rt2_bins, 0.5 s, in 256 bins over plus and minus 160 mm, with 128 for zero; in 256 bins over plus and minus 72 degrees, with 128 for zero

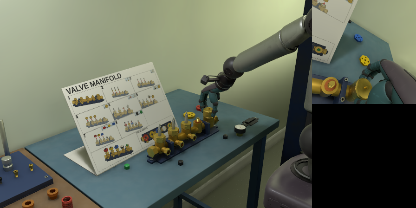R 502 -50 87, 0 1 -100, 94 -33 0, 40, tips 14 18 124, 24 72 125, 6 73 125, -10 43 56, -22 42 51. Base. Camera -217 966 632, 65 -65 -38, -71 -70 -1

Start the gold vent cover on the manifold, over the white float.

0 127 127 128 127 128 56 189 128 128 128 128 128 128 128 128 128 128 128 128 128 128 128 128 128 128
